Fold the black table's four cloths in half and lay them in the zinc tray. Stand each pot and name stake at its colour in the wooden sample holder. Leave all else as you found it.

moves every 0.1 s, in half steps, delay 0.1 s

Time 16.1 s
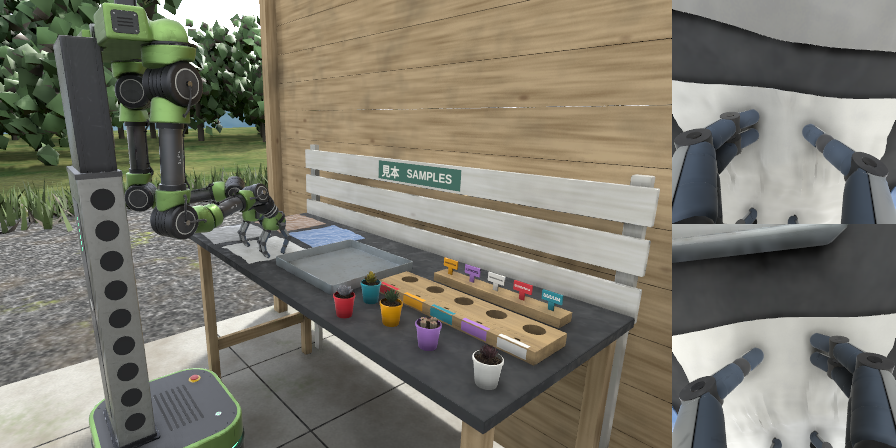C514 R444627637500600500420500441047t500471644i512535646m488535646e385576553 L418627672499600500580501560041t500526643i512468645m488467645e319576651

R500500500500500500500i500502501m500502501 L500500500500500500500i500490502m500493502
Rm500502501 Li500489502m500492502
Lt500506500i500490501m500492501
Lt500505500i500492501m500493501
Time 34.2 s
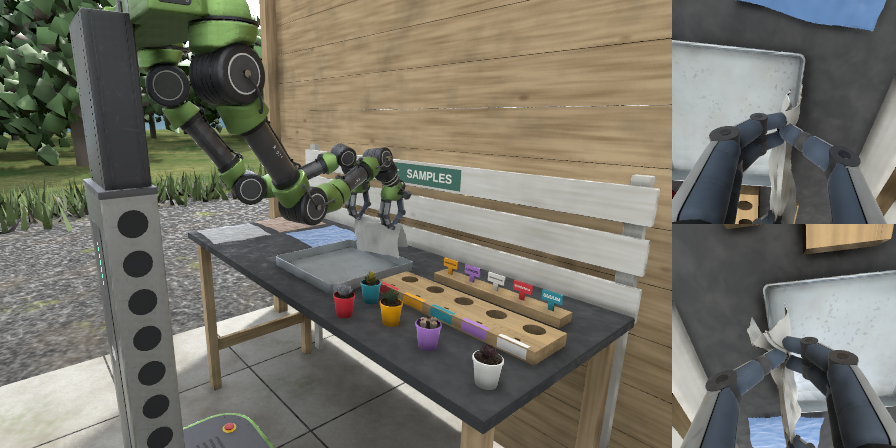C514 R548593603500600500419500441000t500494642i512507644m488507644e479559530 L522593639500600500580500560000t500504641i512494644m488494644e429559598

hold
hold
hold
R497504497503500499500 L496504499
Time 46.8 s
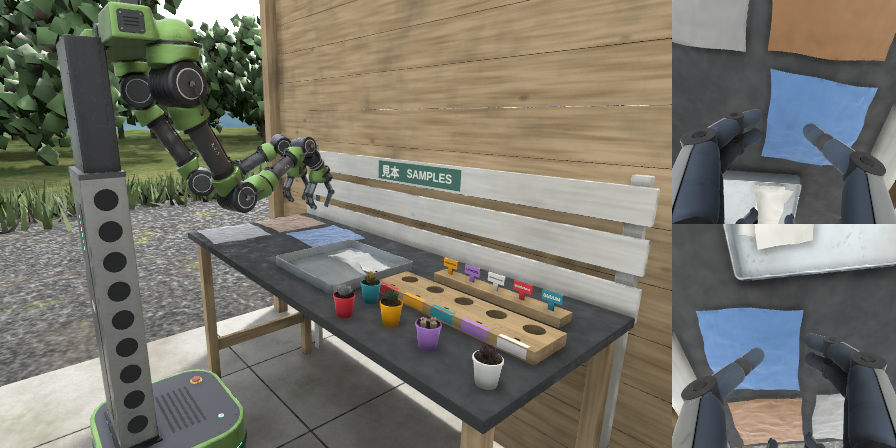C514 R486588667499600500420500440039t500472644i512529646m488528646e421565594 L461588703499600500580501559044t500530645i512468647m488469646e370564664

R553506543501502498500i500503501 L557508544
R550506540 L554506541
R543504535 L547506537
R537504529 L540504532
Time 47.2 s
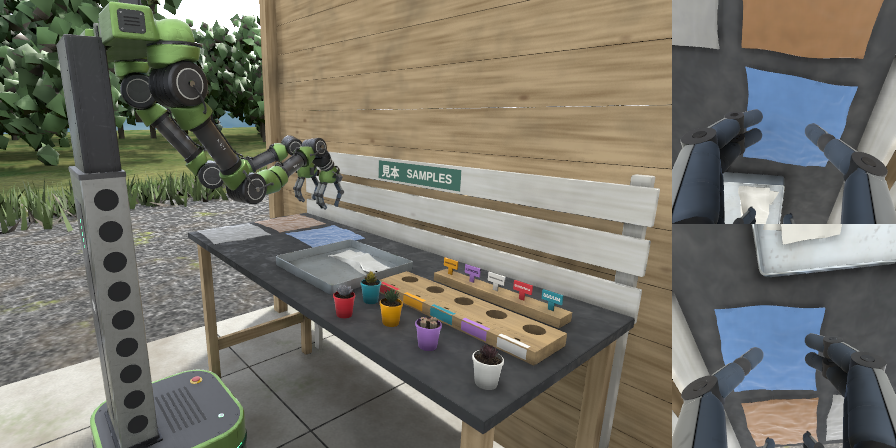C514 R496590675500600500420500441045t500468645i512531647m488531647e427560600 L471590711499600500580501559046t500532645i512469647m488469646e379558669

R523502518 L525502521
R512500508 L511500510
hold
hold
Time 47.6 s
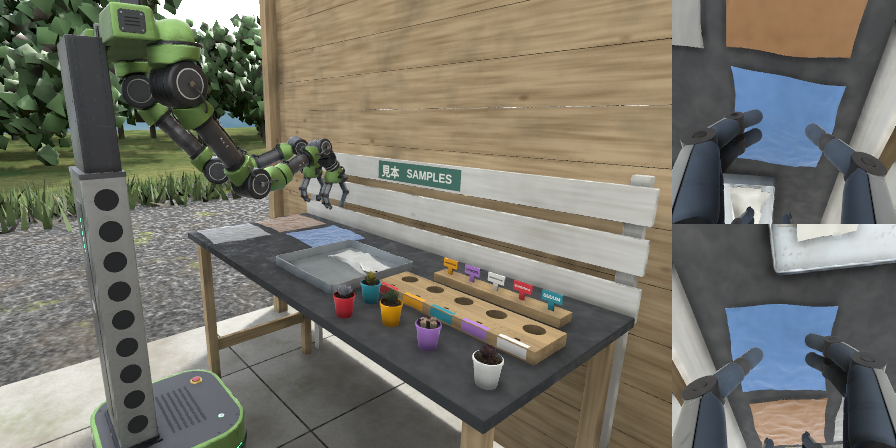C514 R500591678500600500419500441046t500468645i512531647m488531647e431556604 L476591715500600500580500559046t500532645i512469647m488469646e383554672

hold
hold
R498512499 L500510500
R498524499 L500524500
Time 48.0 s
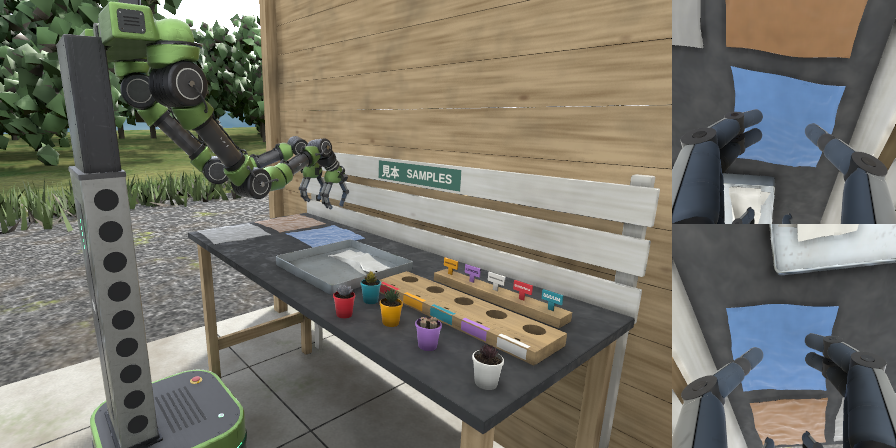C514 R500590678500600500419500441046t500468645i512531647m488531647e431556604 L476591715500600500580500559046t500532645i512469647m488469646e383554672

R498538499 L501538503500502500500
R500544500500502500500 L501544503
R500548500 L501548503
R500552500 L501552503500502500500
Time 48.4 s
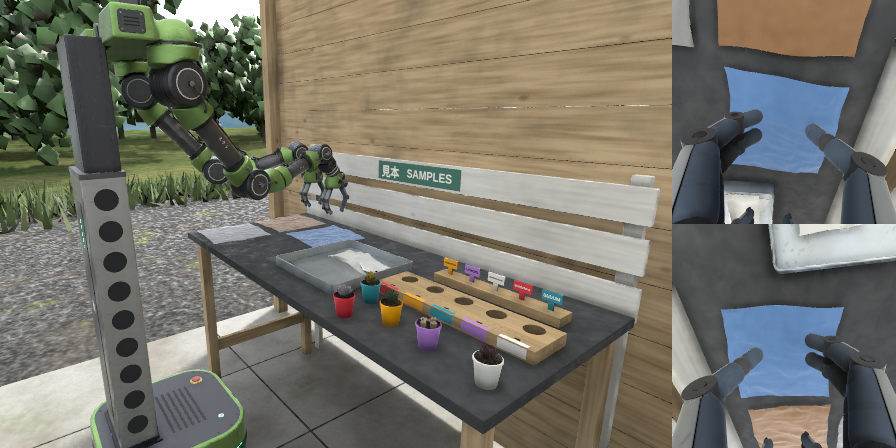C514 R500597678500600500419500441046t500468645i512531647m488531647e430557603 L476597715500600500581500559046t500532645i512469647m488469646e383554672

R500556500500502500500 L501556503501504498500
R501558498 L501556503501504498500
R501558498500502500500 L501558503
R500558500 L501558503500502500500
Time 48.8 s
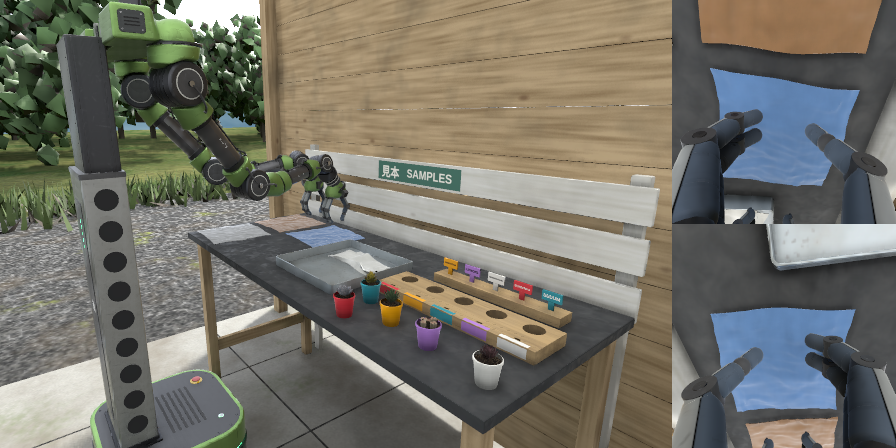C514 R500607678500600500419500442046t500468645i512531647m488531647e430557603 L477607716500600500582500557046t500532645i512469647m488469646e382555672

R500558500500504500500 L501556503500504500500
R500556500 L501554503
R500552500 L499552502
R498548499 L499550502
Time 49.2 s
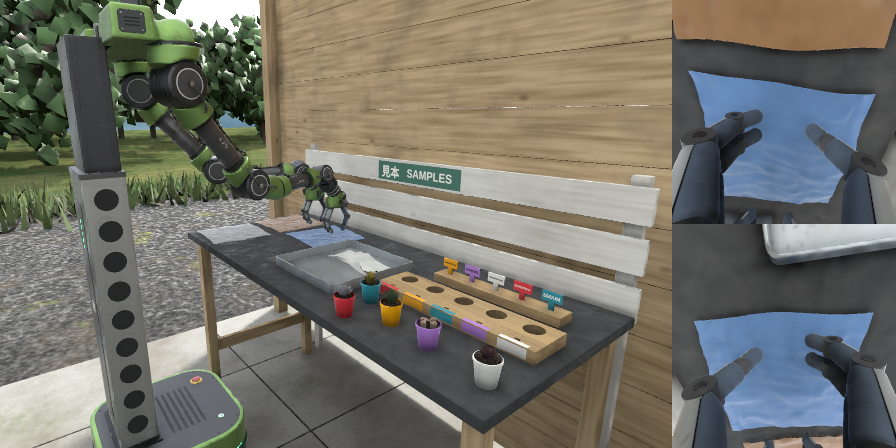C514 R501617679499600499418499443046t500468645i512531647m488531647e430557603 L477617717500600500583500556046t500532645i512469647m488469646e383554672

R499544497 L498544499
R499538497503500499500 L498538499
R498524499 L496524499
hold
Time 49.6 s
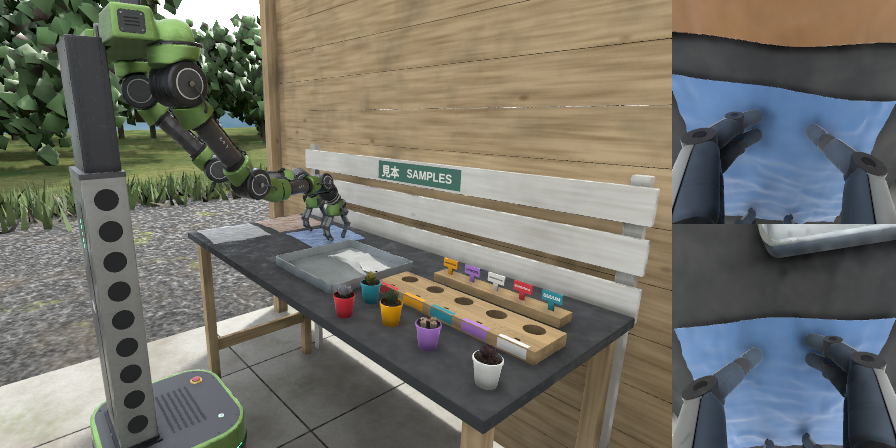C514 R501625679500600500418500443046t500468645i512531647m488531647e430557603 L477624717500600500583500556046t500532645i512469647m488469646e384553673

L498500499
hold
hold
R499498497
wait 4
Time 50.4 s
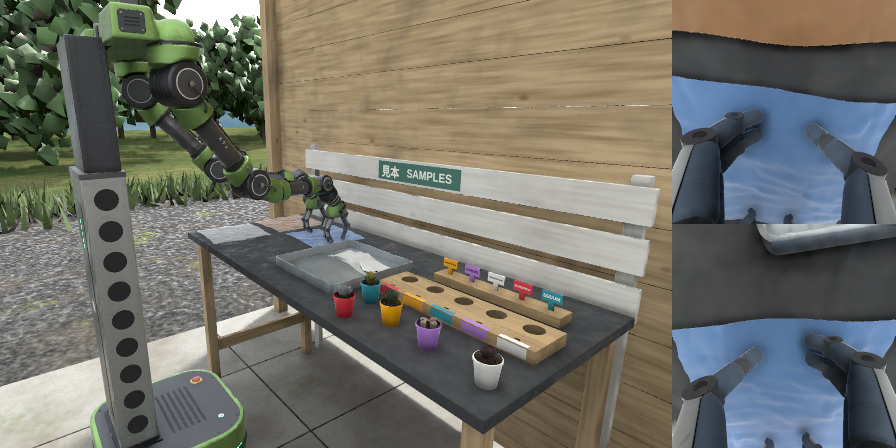C514 R501625679500600500418500443046t500468645i512531647m488531647e430557603 L477625717500600500583500556046t500532645i512469647m488469646e384553673

R498500499
R498504499 L498504499
R498506499 L498508499
L498512499
R498502499 L496510499
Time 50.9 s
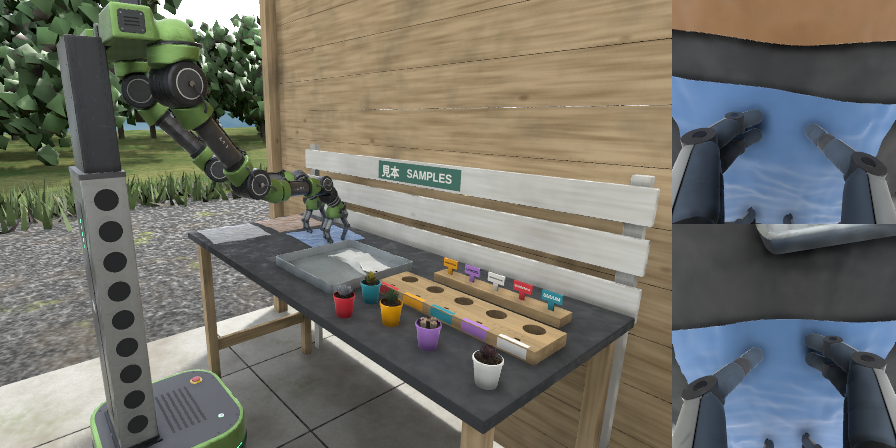C514 R501626679500600500418500443046t500468645i512531647m488531647e430557603 L477626717500600500583500556046t500532645i512469647m488469646e385553673

R498504499 L499508497
R499506497 L497508497
R499508497
hold
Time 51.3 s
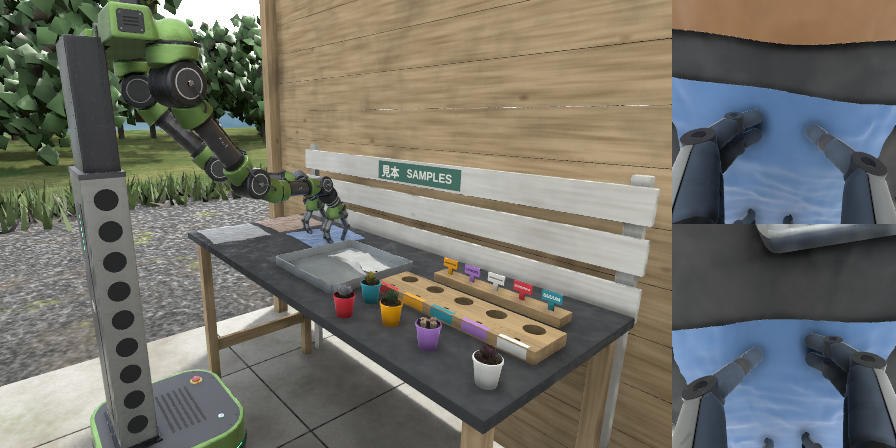C514 R501627679500600501418500443046t500468645i512531647m488531647e431556603 L477627717500600500583500556046t500532645i512469646m488469646e385552673

L498506499
R498506499
hold
Lt500501501m500501501
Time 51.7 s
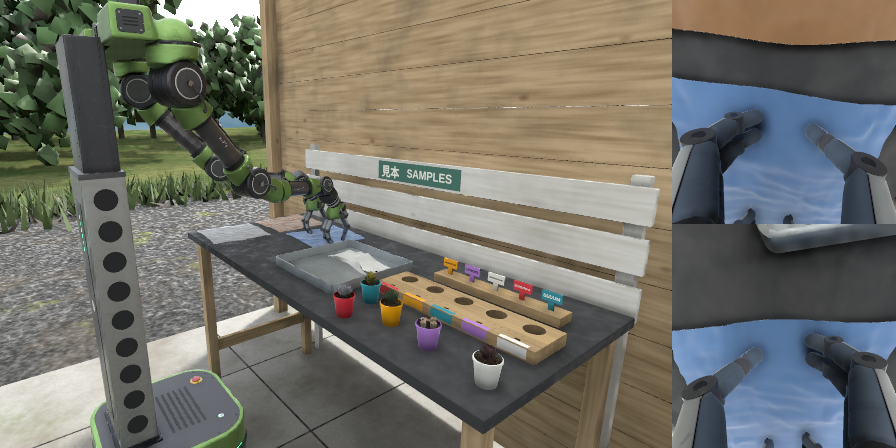C514 R501627679500600500418500443046t500468645i512531646m488531647e431556604 L477627717500600500583500556046t500532645i512468646m488468646e386552674

Li500501501
R499504497t500505500i500495500m500495500 L497506497t500496500i500505500m500505500
Lt500495500
Rt500505500 Lm500506500
Rt500505500i500495500m500495500 Lt500495500i500505500
Rt500505500m500495500 Lt500494500i500505500m500506500
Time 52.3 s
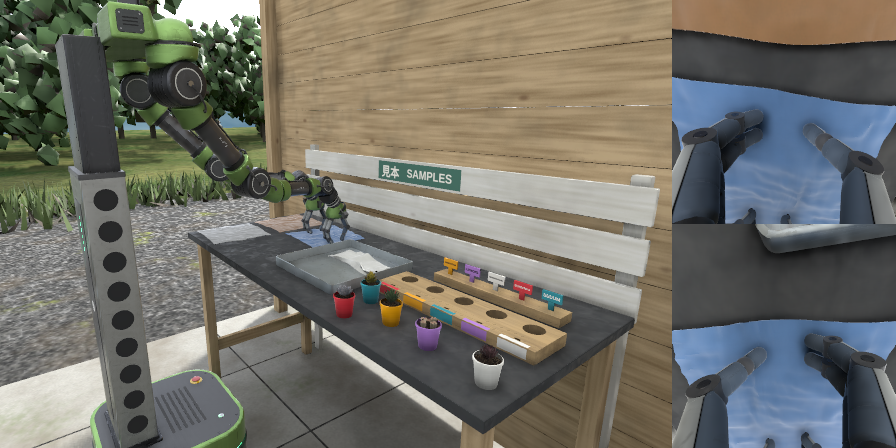C514 R501627679500600500418500443040t500473645i512530647m488529647e431556604 L477627717500600500583500556042t500529646i512470647m488470647e385552673

Rt500505500m500495500 L498506499i500505500m500501500
Rt500505500i500495500m500494500 Lt500494500i500505500
R500506500t500505500i500495500 Lt500494500i500505500
Rt500505500i500494500m500499500 Lt500494500i500505500
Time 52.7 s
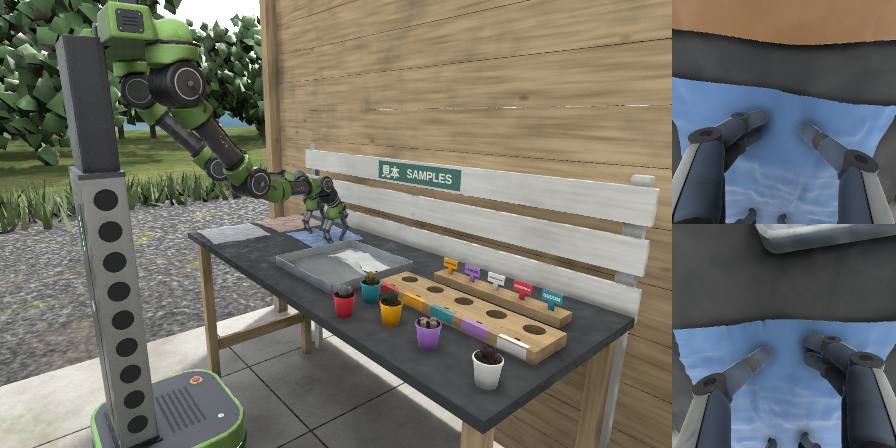C514 R501627679499600500418500443034t500478646i512530647m488528647e431556604 L478627717500600500583500556036t500525646i512475647m488469647e386552674

Rt500505500i500499500 L495506496t500498499i500505500m500501499
R499504497t500505500m500498499 Li500505500
R499504497t500505500 L495508496i500505500
Rt500505500 Li500505500
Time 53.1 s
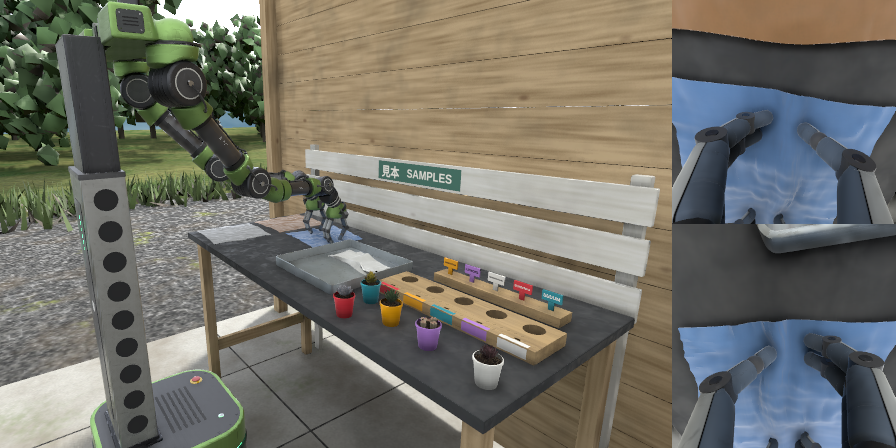C514 R501627679499600500418500443029t500484646i512530647m488529647e431556604 L478627717500600500583499556032t500524646i512480647m488469647e385552673

Rt500506500m500499500 Li500501500
Rt500506500 Lt500488496i500509497m500509499
Rt500506499 L496506499t500477490i500518493m500518495
R499506497t500507499 Lt500471485i500524489m500525492
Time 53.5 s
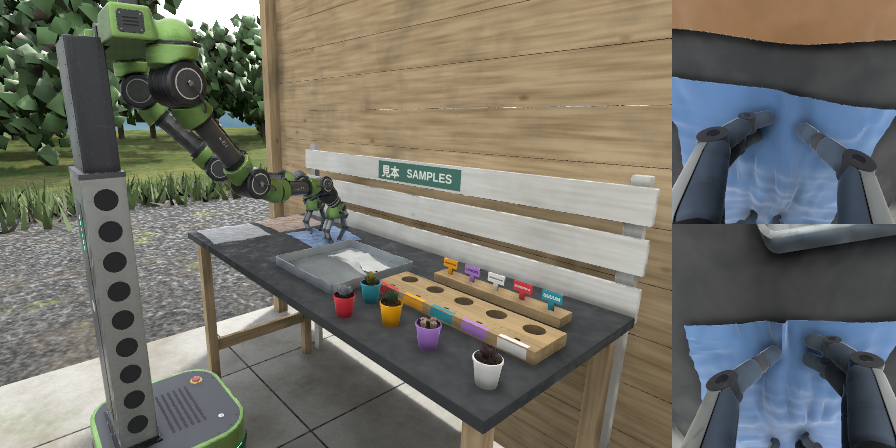C514 R501627679500600501418500443023t500489646i512530647m488527647e431556604 L477627717500600500583500556027t500520645i512481646m488471646e385552673

R497506497 Lt500478489i500520492m500521493
Rt500505500i500499500 L498500499i500515494m500514496
L498502499i500516493
Rt500511494i500489497m500490497 L498506499t500485493i500517493m500511497
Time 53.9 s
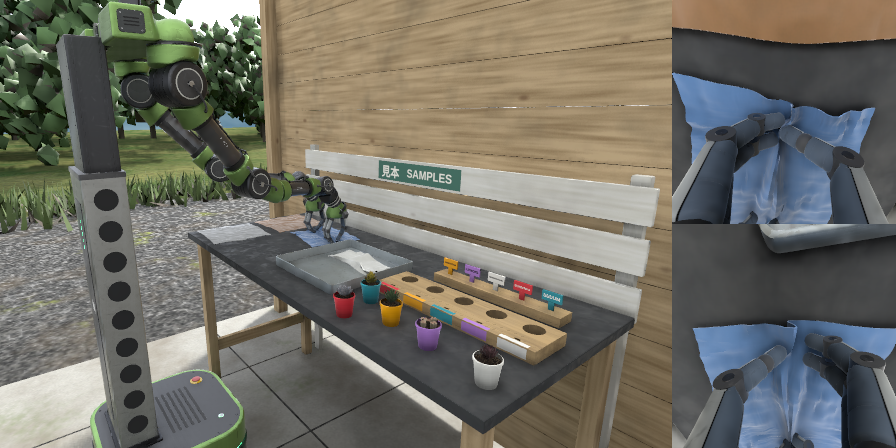C514 R501627679500600500418500443018t500495646i512531647m488528647e431556604 L477628717500600500583500556000t500504638i512492643m488488642e385552673

Rt500522486i500479494m500480494 Lt500484492i500518492m500511496
R497506497t500527480i500473491m500474491
Rt500519486 Lt500484491i500519491m500512495
R500504500t500515490m500482494
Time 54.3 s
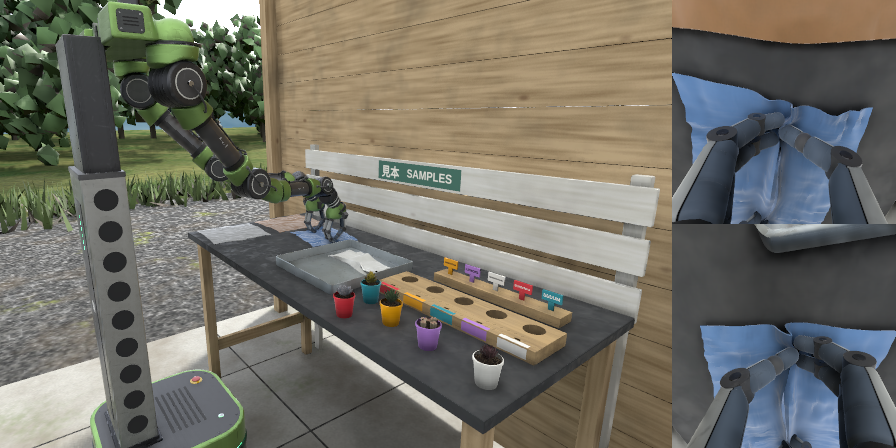C514 R501627679500600501418500443000t500509638i512518644m488518644e431556604 L478627717500600500583500556000t500503639i512492644m488488643e385552673

R498506499i500485495
L496506499
R499506497t500515490i500484494m500481493
hold
Ri500483494 Li500520491
Rt500515489
hold
R499506497m500480492 Lt500483491m500513495
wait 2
Lt500483490
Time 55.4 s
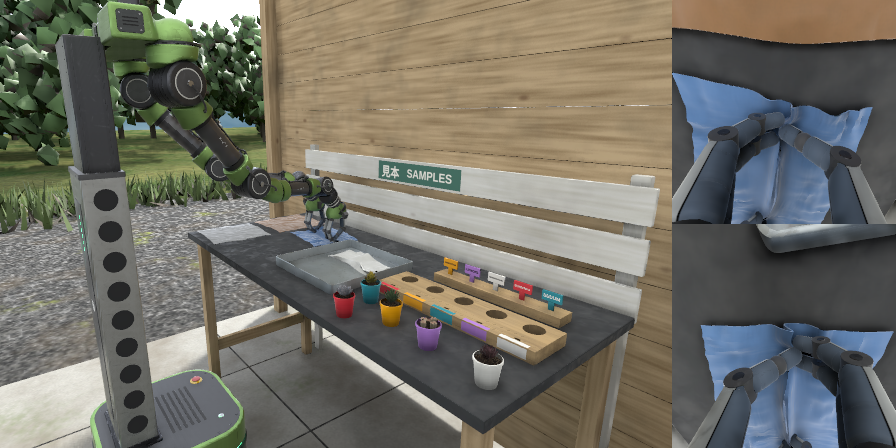C514 R501627679500600501418500443000t500510639i512517644m488518645e431556604 L478627717500600500583500556000t500503640i512492644m488488643e386552673

Li500521490
Lm500514494
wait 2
R498494499 L496496499
R499482497 L494484498
R499470497 L494472498t500482490
R499462497498500499500t500516488i500483493 L494460498i500521490
R497456497t500515489 L494452498
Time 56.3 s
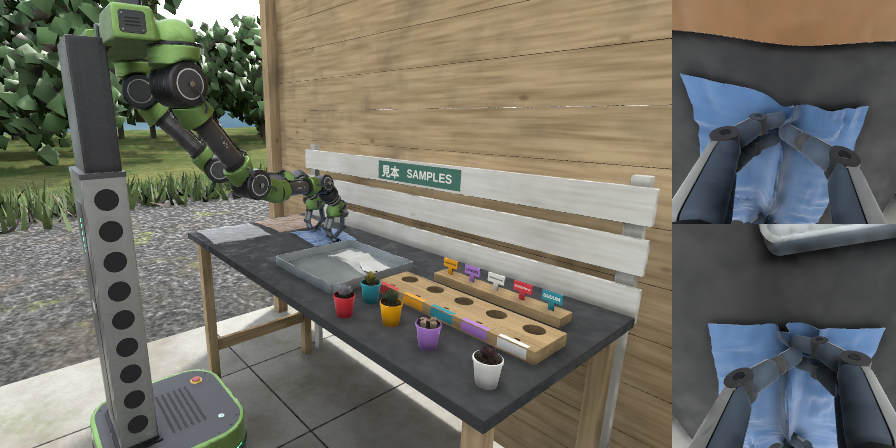C514 R501624679500600500418500443000t500510638i512516644m488516645e430557603 L477625717500600500583500556000t500503640i512492645m488489643e384553673

R499452497m500482493 L492452497t500482489i500522489m500514494
R497452497t500512491i500486495 L491452495
R495454496t500486508i500504503m500503503 L492454493
R495468496t500484508i500502503m500501503 L494466494t500481489
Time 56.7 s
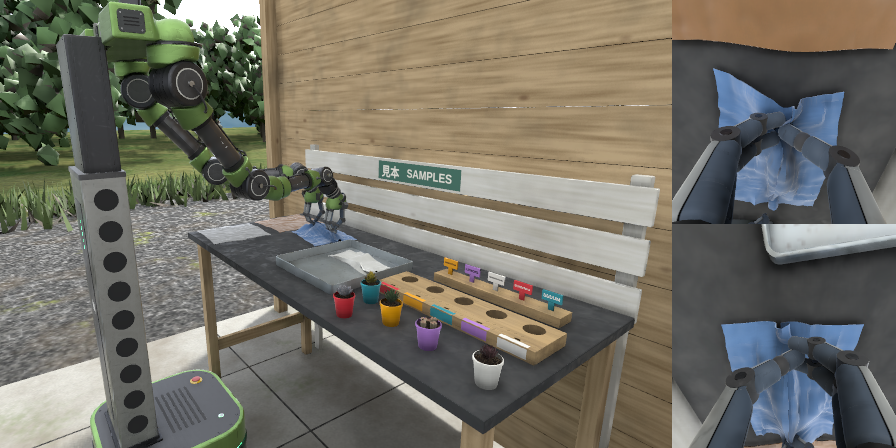C514 R501617678500600500418500443000t500512637i512513643m488512644e430557603 L476617717500600500583500556000t500503640i512493645m488489643e382555672

Rt500484507i500500502 L495480496
Ri500498501m500497501
Ri500497501m500496501
Ri500496500m500495500 L498498499i500523488m500515493
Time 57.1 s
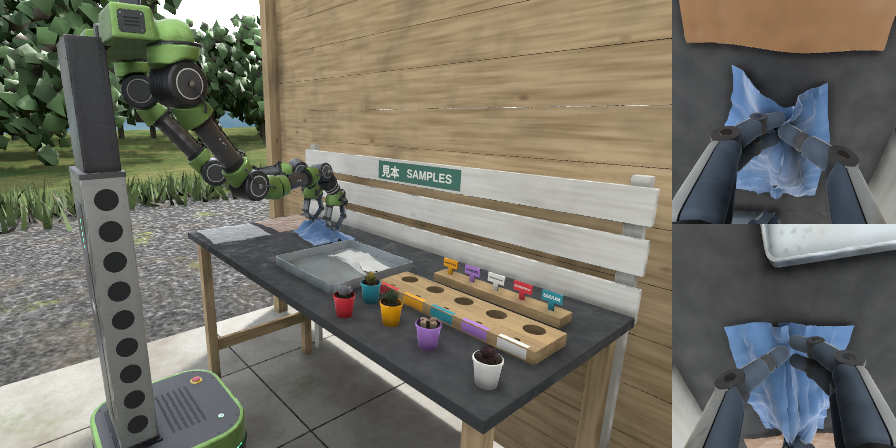C514 R500614678500600500418500443000t500496645i512513646m488512647e429558602 L476614716500600500583500556000t500503640i512493645m488489644e381556672

Rt500490501i500501500m500502500
R496500499t500481501i500510500m500512500
R494504500t500475500i500519500m500521500
R491506501t500481500i500517500m500518500
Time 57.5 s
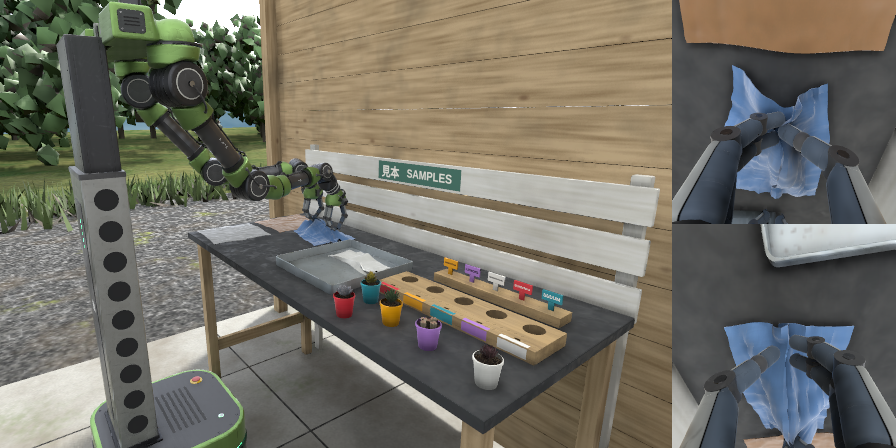C514 R500614678500600500418500443016t500483646i512517647m488516647e429558602 L476614716500600500583500556000t500503641i512493646m488489644e381556672

R491508503500502500500
R491508503
R490508505
R490508505
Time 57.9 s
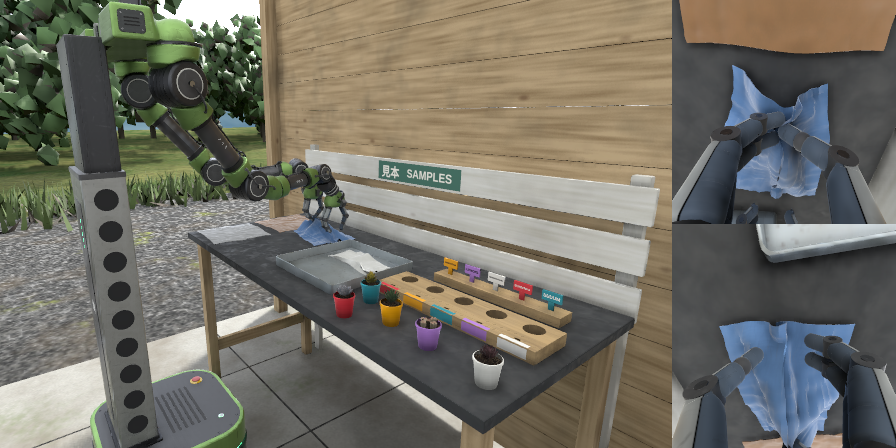C514 R499615679500600499417500444045t500468646i512531647m488530647e429558603 L476614716500600500583500556000t500503641i512493646m488489644e381556672

R488510504502502501500
R488510504
R489510503500502500500
R491512501
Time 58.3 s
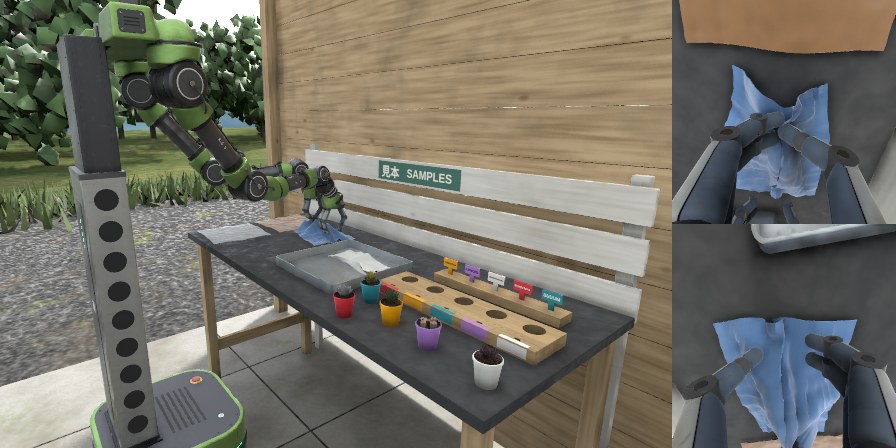C514 R497617680500600500417500445046t500468646i512531647m488531647e428558603 L476614716500600500583500556000t500503641i512493646m488489644e381556672

R494514500
R498514499
R498514499
R498514499
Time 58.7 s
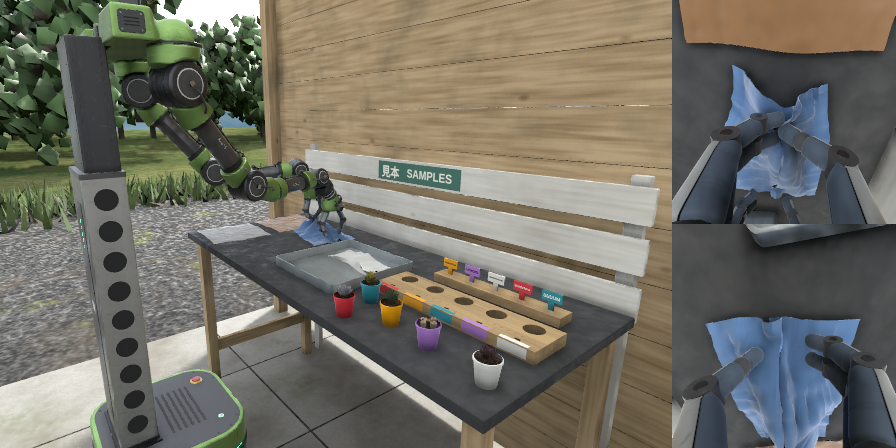C514 R497620680500600500416500445046t500468646i512531647m488531647e428558603 L476614716500600500583500556000t500503641i512493646m488489644e381556672

R499514497
R499514497
R499512497
R498512499
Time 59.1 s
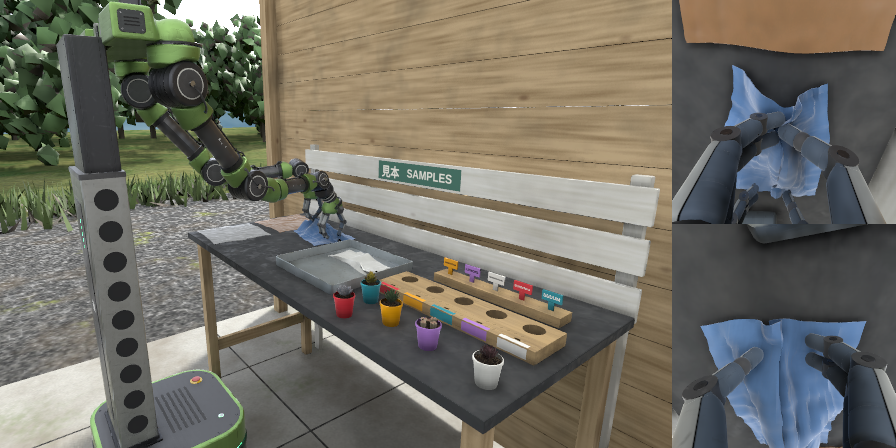C514 R497622680500600500416500445046t500468646i512531647m488531647e428558603 L476614716500600500583500556000t500503641i512493646m488489644e381556672

R498512499
R498510499
R498508499
hold
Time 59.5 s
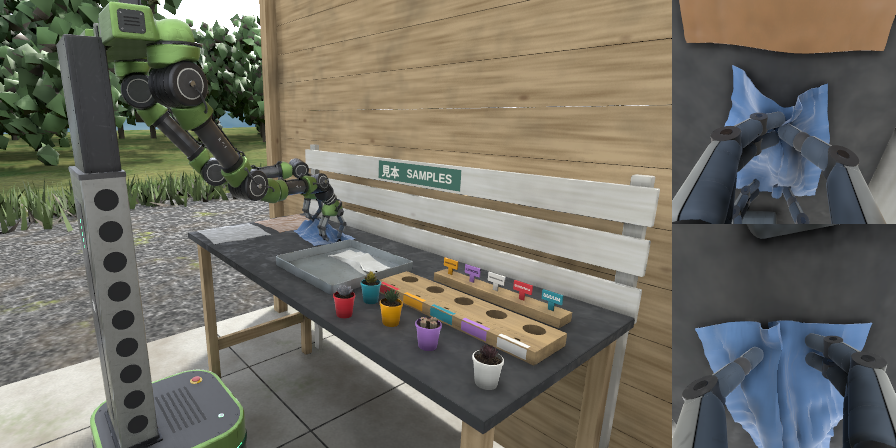C514 R497625680500600500416500445046t500468646i512531647m488531647e428558603 L476614716500600500583500556000t500503641i512493646m488489644e381556672

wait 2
R499498497
R499502497
R499506497
R499510497
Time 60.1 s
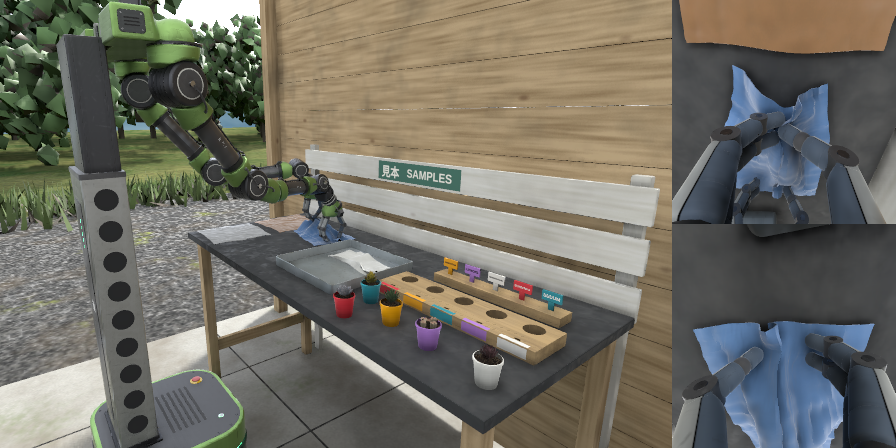C514 R497626680500600500416500445046t500468646i512531647m488531647e428558604 L476614716500600500583500556000t500503641i512493646m488489644e381556672

R498510499
R498510499
R498508499
Rt500499500
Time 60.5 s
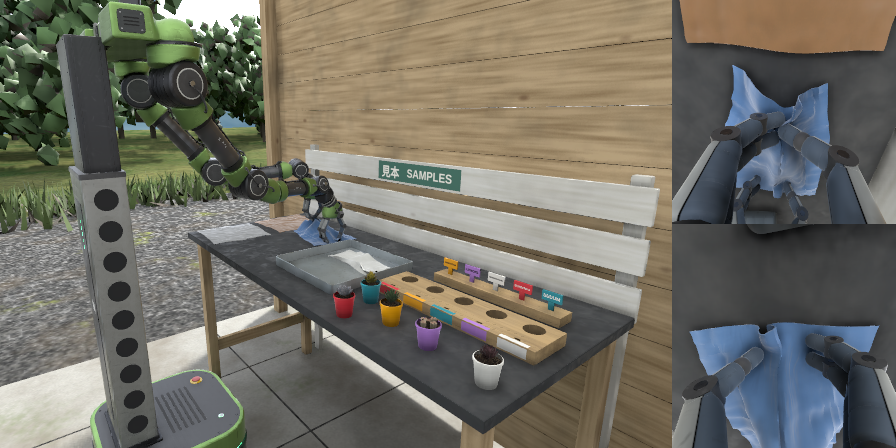C514 R497627680500600500416500445046t500469646i512531646m488531647e428557604 L476614716500600500583500556000t500503641i512493646m488489644e381556672

hold
R499506497t500498500
R497504497
hold
hold
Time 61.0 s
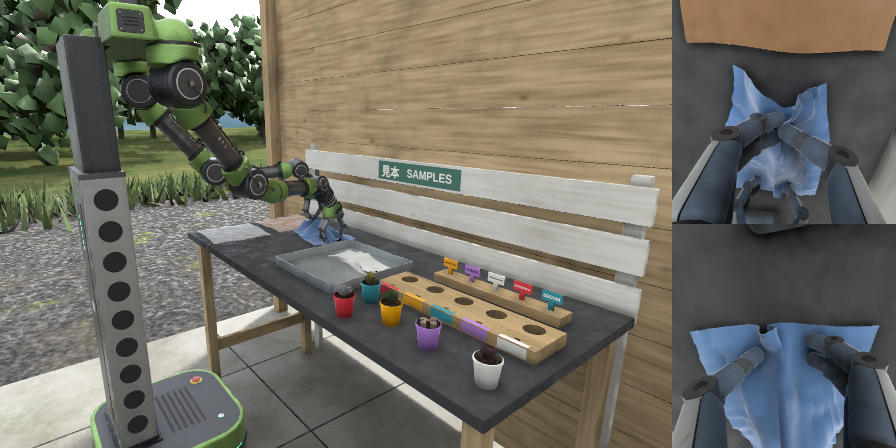C514 R497627680500600500416500445046t500469645i512532646m488531647e429557604 L476614716500600500583500556000t500503641i512493646m488489644e381556672

Rt500498500
Rt500499500m500499500
R498502499t500504499i500497500m500496499
Rt500515496i500489498m500489497
R498504499t500524492i500482495m500482495
Rt500523492i500479495m500482495
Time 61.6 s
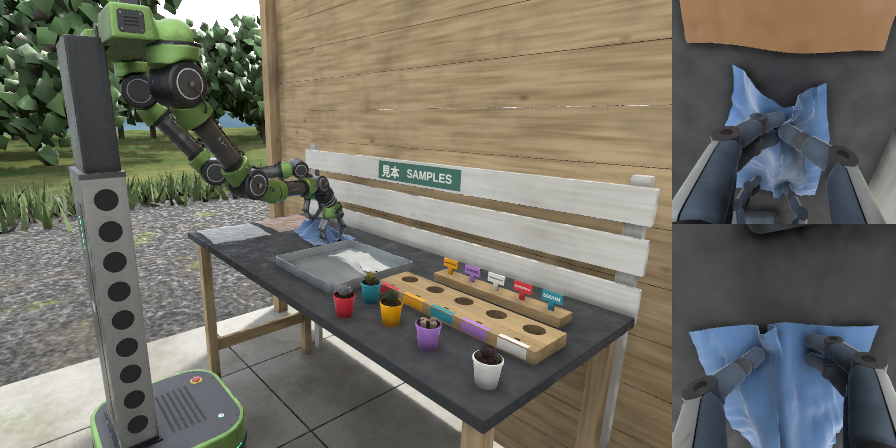C514 R497627680499600500416499445039t500473644i512531646m488527646e429557604 L476614716500600500583500556000t500503641i512493646m488489644e381556672

Rt500516495i500484496m500486497
Rt500504501i500493500m500494500
R497500497t500497504i500499502m500499502
R497502497t500495505i500502503m500502503
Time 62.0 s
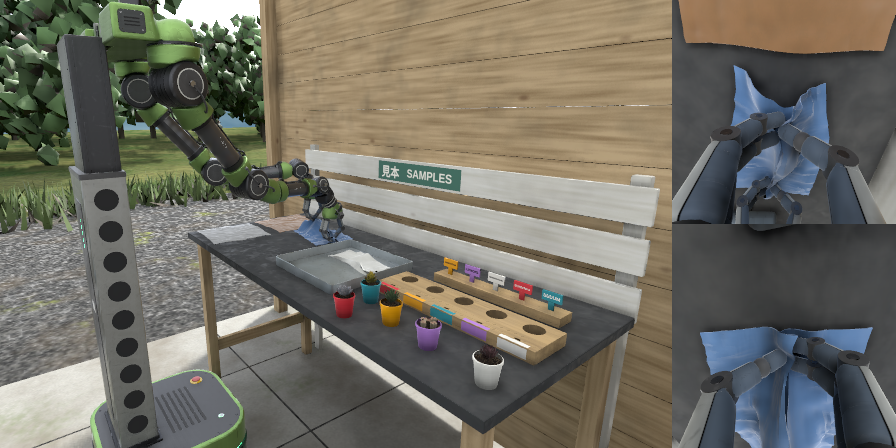C514 R497628680500600500416499445000t500494638i512511642m488511642e429557604 L476614716500600500583500556000t500503641i512493646m488489644e381556672

R499504497t500495503i500503502
R499506497t500496503i500503502m500502502
Rm500503502
Rt500496502i500504502
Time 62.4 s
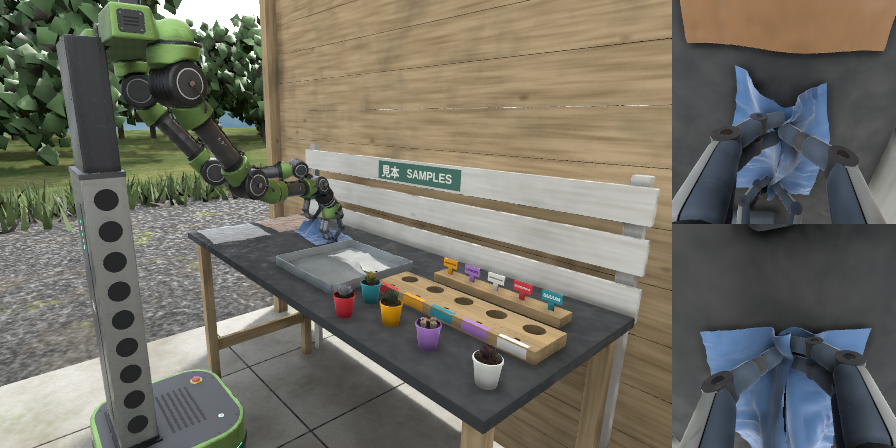C514 R497628680500600500416500445004t500490642i512511644m488511644e429557604 L476614716500600500583500556000t500503641i512493646m488489644e381556672

Rt500494502i500505502m500504502
Rt500490502i500508502m500508502
R497506497t500487503i500511503m500511503
Rt500487503i500512503m500512503
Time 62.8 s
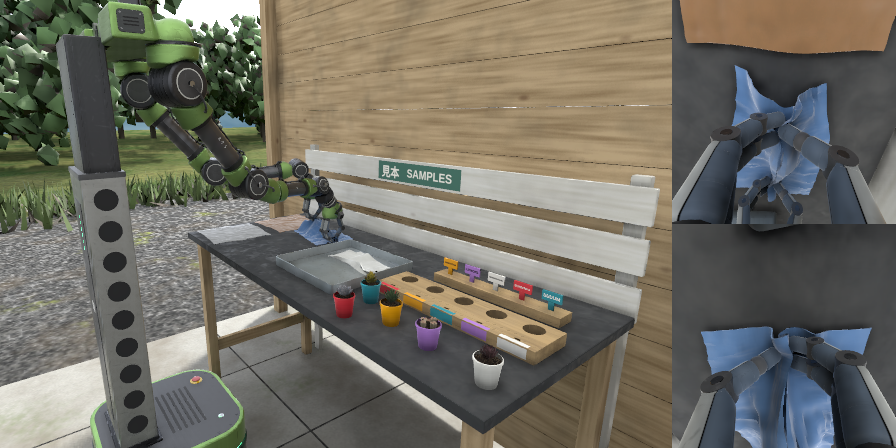C514 R497627680500600500416500445008t500487643i512513644m488512644e429557604 L476614716500600500583500556000t500503641i512493646m488489644e381556672

R497506497t500487503i500512503m500513503
Rt500488502i500512502m500512502
Rt500488502i500512502m500512502
R496506494t500492502i500508502m500508502
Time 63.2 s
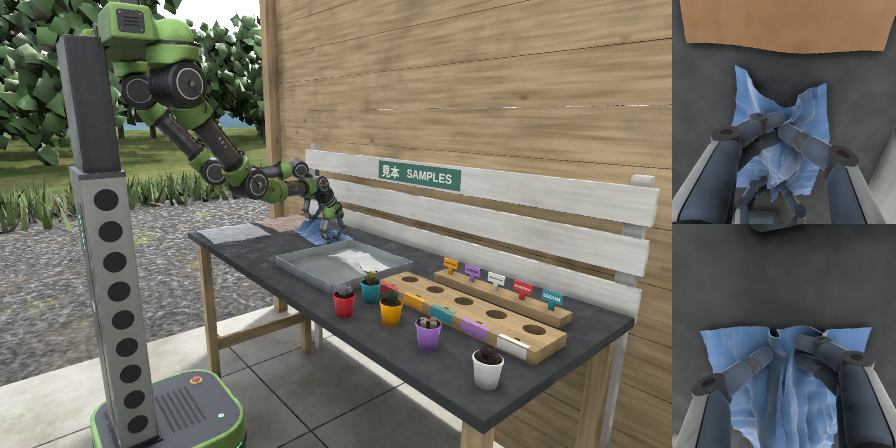C514 R497627681500600500416500445025t500478644i512520645m488520646e429557604 L476614716500600500583500556000t500503641i512493646m488489644e381556672

R496506494t500501500i500500501m500500501
Rt500511497i500492499m500492498
Rt500520493i500485496m500485496
Rt500521492i500483495m500483495
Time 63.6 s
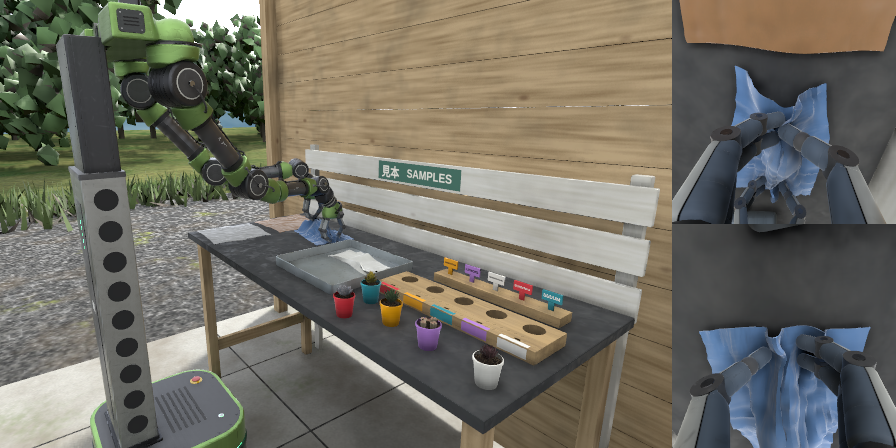C514 R497627680500600500416500445022t500481644i512520645m488519645e429557604 L476614716500600500583500556000t500503641i512493646m488489644e381556672

R501504498t500518492i500481494m500484494
Rt500507498i500490498m500492498
Rt500500501i500497500m500497500
R498502499t500497503i500499501m500500501
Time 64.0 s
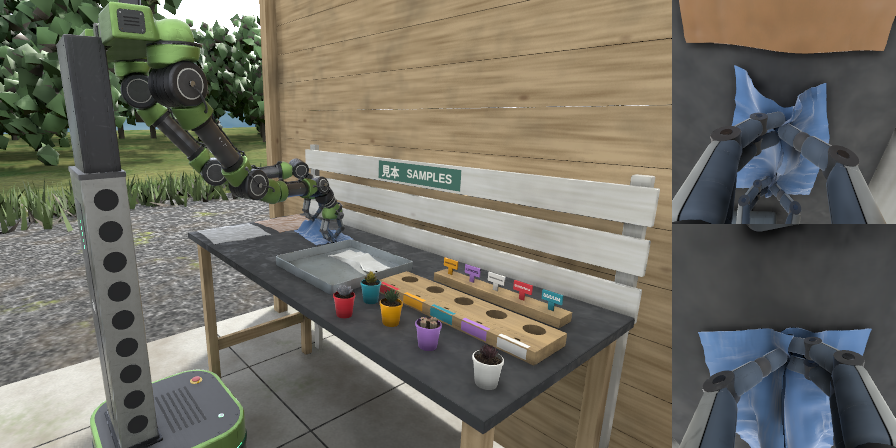C514 R497628680500600500416499445000t500495639i512509643m488508643e429557604 L476614716500600500583500556000t500503641i512493646m488489644e381556672

Rt500496503i500500501m500501501
R499504497t500495504i500502502m500502502
Rt500495503i500503502m500503502
Rt500495503
Rt500495502i500503502m500503502
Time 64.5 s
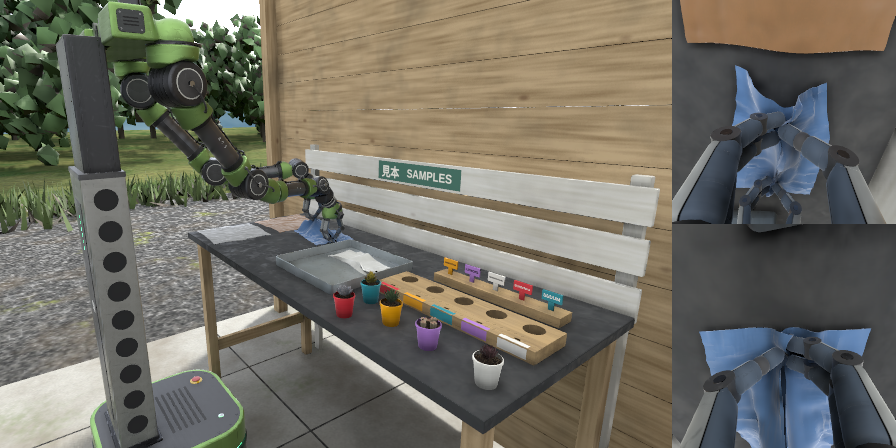C514 R497627680500600500416500445002t500491643i512510644m488509644e429557604 L476614716500600500583500556000t500503641i512493646m488489644e381556672

Rt500494502i500505502m500505502
Rt500492502i500507502m500507502
Rt500492502m500508502
R497506497t500492503i500508503m500508502
Ri500506503m500506502
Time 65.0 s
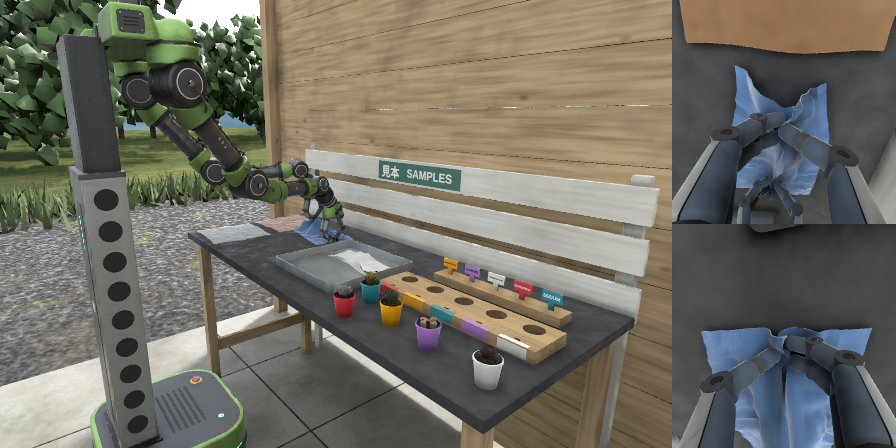C514 R497627680500600500416500445007t500487643i512512645m488512645e429557604 L476614716500600500583500556000t500503641i512493646m488489644e381556672

Rt500498501i500503501m500501501
R497506497t500503499i500498500m500497500
Rt500507497i500495498m500493498
R497504497i500496499
Rt500512495i500491497m500489496
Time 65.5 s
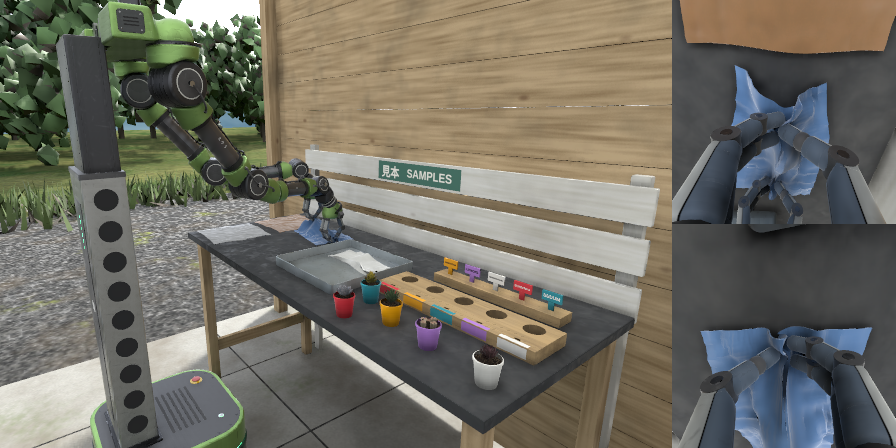C514 R497627680500600500416500445006t500488643i512511645m488512645e429557604 L476614716500600500583500556000t500503641i512493646m488489644e381556672

Rt500514493i500488495m500486494
Rt500518490i500483493m500483493
R499504497t500518489i500483492m500483492
Rt500517490i500484493
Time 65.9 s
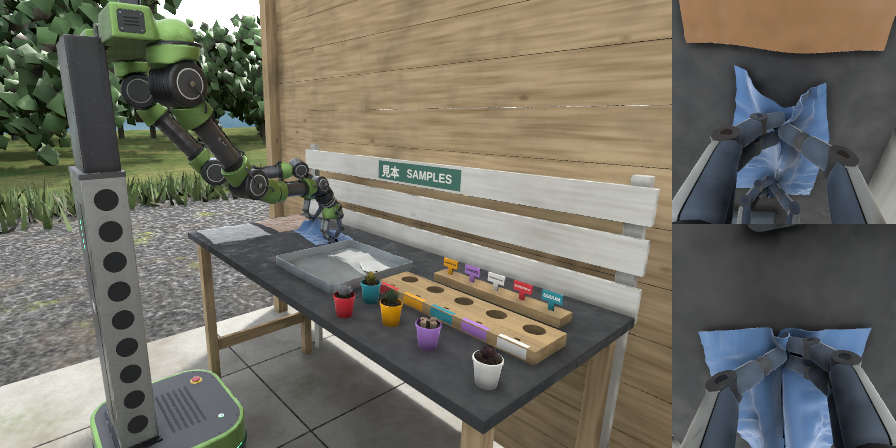C514 R497627680500600500416500445000t500494641i512507644m488507644e429557604 L476614716500600500583500556000t500503641i512493646m488489644e381556672

Rt500517491i500485493m500484493
Rt500516492i500486494m500485494
Rt500515492i500487494m500486494
Rt500519489i500484492m500483492
Rt500520488i500483491m500482491
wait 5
R499498497500502500500
R499490496
R501482496
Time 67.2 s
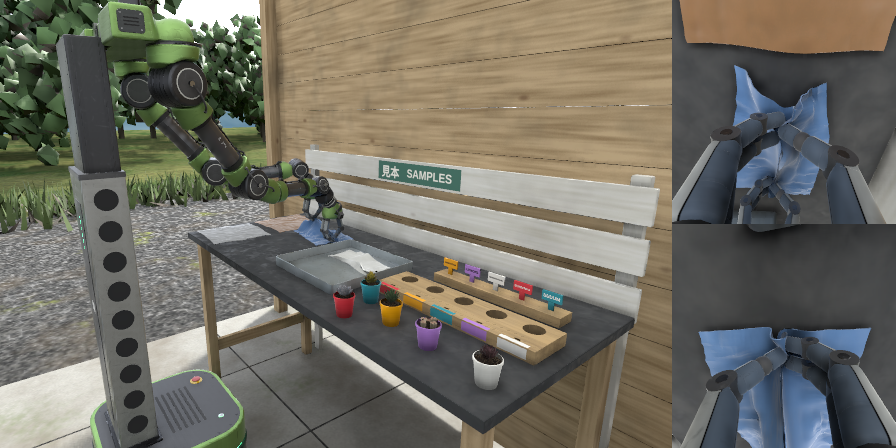C514 R497627680500600500416500445000t500495641i512507644m488507644e429557604 L476614716500600500583500556000t500503641i512493646m488489644e381556672

R501476496 L499496497
R501476496501500498500 L497494497
R501476496
R501476496 L496496499
